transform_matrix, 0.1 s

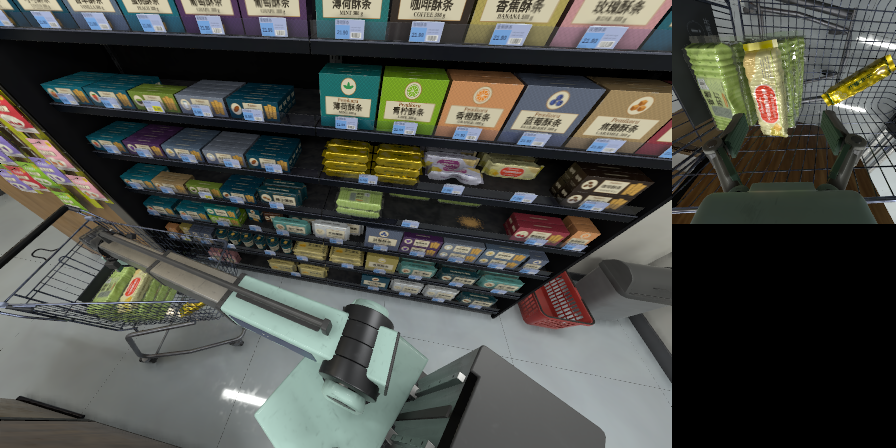R 988 332 797, 10 7 -99, -71 -69 -12, 90. Base. Camera 8 112 1651, 45 -49 -74, -74 -67 0
matrix: 0.692 -0.715 0.101 0.988 -0.721 -0.689 0.071 0.332 0.019 -0.122 -0.992 0.797; gripper: 0.090
base: 0.000 0.000 0.000

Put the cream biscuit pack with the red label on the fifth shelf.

matrix: 0.733 -0.675 0.084 1.007 -0.681 -0.727 0.089 0.365 0.001 -0.123 -0.992 0.759
